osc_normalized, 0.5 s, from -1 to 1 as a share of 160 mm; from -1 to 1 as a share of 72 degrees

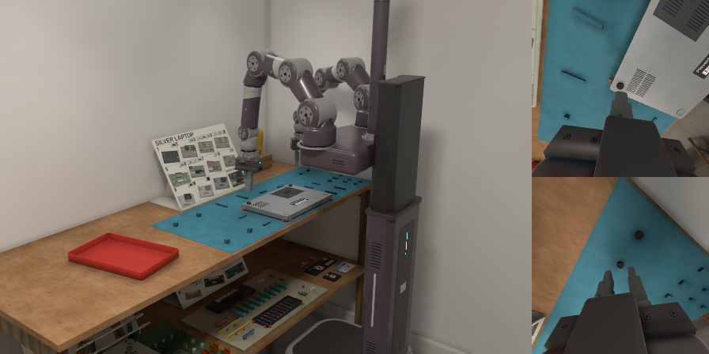R 494 -371 54, -1 1 -100, -72 -70 0, 28. L 397 139 90, 1 0 -100, -97 -25 -1, 0. Base. Camera -928 1764 785, 58 -76 -30, -80 -61 0

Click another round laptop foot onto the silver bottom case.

[0.001, 0.001, -0.012, 0.005, 0.004, 0.000, 0.40, -0.001, 0.002, 0.000, 0.000, 0.000, 0.000, 1.00, 0.000, 0.000, 0.000]
